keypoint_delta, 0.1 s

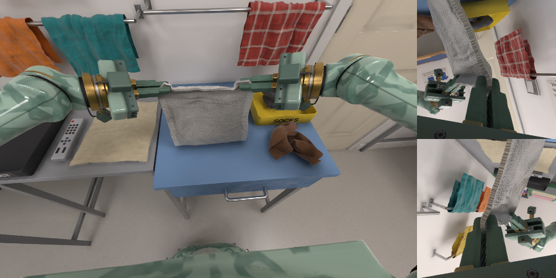R 90 242 330, -89 30 34, -16 48 -86, 3. L -107 243 318, 82 30 48, -31 -48 82, 3. Base. Head -5 55. Camera 1282, 0 82 57, 100 0 0

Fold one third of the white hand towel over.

R501517484500504494502499501 L502517484501506494498501501 B500500500
